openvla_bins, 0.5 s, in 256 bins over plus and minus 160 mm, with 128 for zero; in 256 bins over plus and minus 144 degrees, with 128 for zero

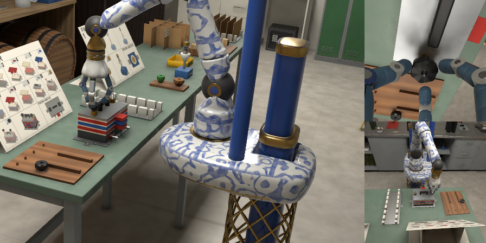R -296 -71 1787, -9 92 39, 83 28 -48, 41, tips 0 -28 147, 25 14 146, -24 14 147. Base. Camera 1635, 8 -92 -38

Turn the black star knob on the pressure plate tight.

128 132 129 129 117 123 73 128 128 128 128 128 128 128 128 128 128 128 128
